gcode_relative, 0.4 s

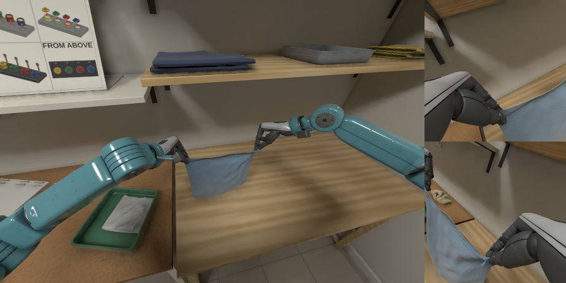R 507 -270 285, 0 37 -93, 92 36 14, 0, tips 8 46 124, 17 49 125, 6 45 63. L 503 -1 285, 14 -44 -89, -98 7 -19, 0, tips 15 -40 126, 16 -54 126, 6 -45 63. Base. Head -12 38. Camera 147 -18 631, 77 -16 -62, -21 -98 0

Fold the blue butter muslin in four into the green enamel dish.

T1 G91 G1 X-41.3 Y-0.1 Z-24.7 A0.0 B0.1 C0.2 S0.0
T2 G91 G1 X-41.3 Y-0.4 Z-24.2 A-0.1 B-0.1 C0.1 S0.0
